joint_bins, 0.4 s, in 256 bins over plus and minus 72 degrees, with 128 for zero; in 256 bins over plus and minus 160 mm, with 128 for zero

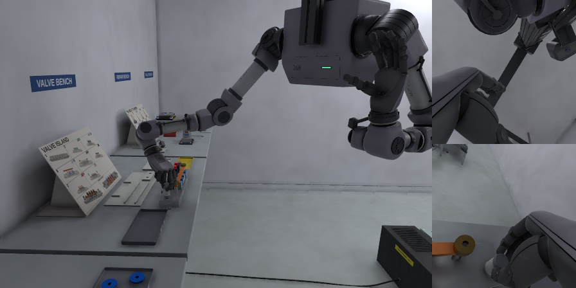R joints 27 21 55 51 -102 -118, 448 -378 81, -1 0 -100, -30 95 0, 17, tips 16 31 124, 22 64 125, 5 62 125, -12 43 55, -28 40 51. L joints -40 11 137 7 69 5, 244 277 573, 76 -17 62, 61 -13 -78, 96, tips 15 12 123, 26 -105 124, 5 -106 125, -16 -106 122, -40 -102 103. Torso joints 668. Base. Camera 916 700 545, -53 -81 -24, -84 55 1

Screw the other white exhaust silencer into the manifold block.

103 138 161 148 161 186 5 128 128 128 128 128 128 128 128 128 128 128 128 128 128 128 128 128 128 128 128 128 255 128 128 128 128 128 128 128 128 128 128 128 128 128 128 128 128 128 128 128
